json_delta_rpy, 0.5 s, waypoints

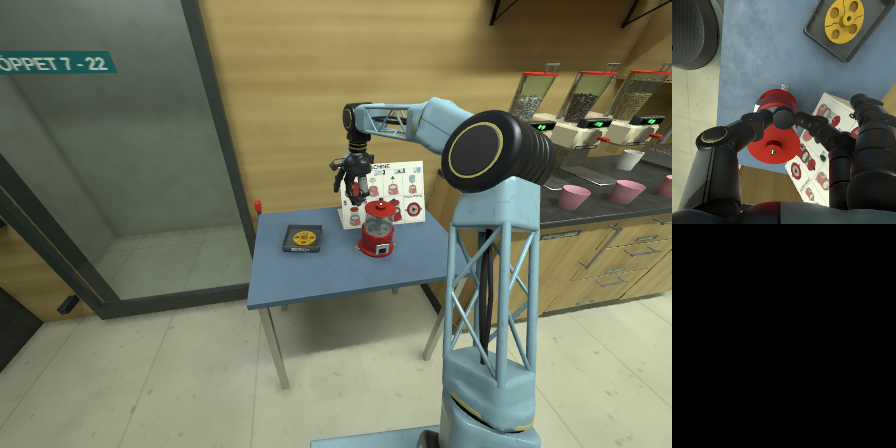R 803 50 263, 0 1 -100, 94 35 1, 27, tips 0 -26 175, 30 95 176, 0 24 177, -30 95 176. Base. Head -6 35. Camera 28 195 701, 81 -8 -58, -10 -100 0

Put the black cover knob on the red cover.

{"arm": {"position": {"x": 19.3, "y": -95.1, "z": 39.9}, "rotation": {"roll": 0.0, "pitch": 0.3, "yaw": 12.6}, "grip": 0.08, "thumb": {"thumb_x": 0.0, "thumb_y": 14.5, "thumb_z": -4.9}, "index": {"index_x": 0.0, "index_y": -0.1, "index_z": 0.1}, "middle": {"middle_x": 0.0, "middle_y": -21.6, "middle_z": -7.8}, "ring": {"ring_x": 0.0, "ring_y": 0.4, "ring_z": -0.4}}, "base": {"forward": -0.1, "left": 0.0, "turn_left": 0.0}}
